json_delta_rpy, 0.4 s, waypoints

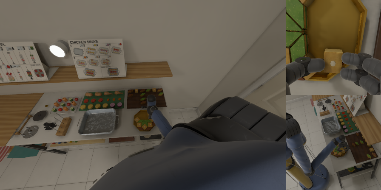R 493 -325 43, -1 0 -100, 88 -48 -1, 27, tips 0 -26 159, 15 23 160, -15 23 160. Base. Head -29 52. Camera 119 -42 949, 54 -30 -78, -48 -88 0

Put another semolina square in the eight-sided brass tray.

{"arm": {"position": {"x": 0.0, "y": 0.0, "z": -8.0}, "rotation": {"roll": -0.1, "pitch": -0.4, "yaw": 0.5}, "grip": 0.09, "thumb": {"thumb_x": 0.0, "thumb_y": 3.8, "thumb_z": -1.9}, "index": {"index_x": 0.0, "index_y": -3.0, "index_z": -1.5}, "middle": {"middle_x": 0.0, "middle_y": -3.0, "middle_z": -1.5}}, "base": {"forward": -0.1, "left": -0.1, "turn_left": -0.1}, "head": {"pan": 0.1, "tilt": 0.0}}
